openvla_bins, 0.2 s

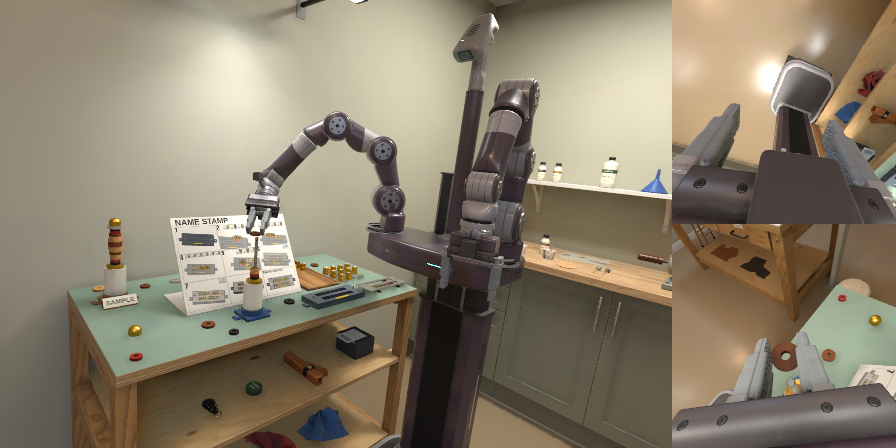R -231 14 1092, -9 72 -69, -99 -10 2, 28. L 291 142 844, -9 98 18, -81 -18 56, 94. Base. Camera 1363, 10 -98 -18

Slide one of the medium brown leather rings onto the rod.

128 127 139 128 128 128 52 128 128 128 128 128 128 255 128 128 128
